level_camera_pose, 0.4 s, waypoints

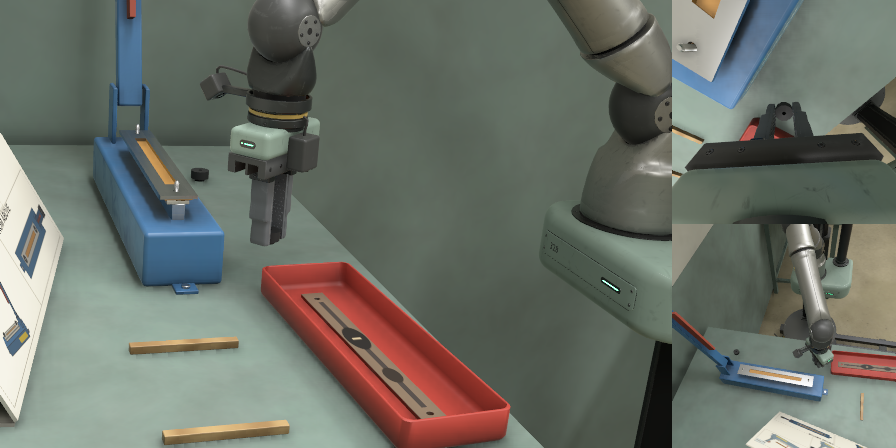R -39 373 1106, 0 100 0, 48 0 88, 23. Camera 422, 3 31 95, 100 -9 0
R490593526500600500548500588023

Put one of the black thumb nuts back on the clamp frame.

R484573526500600500535500594001
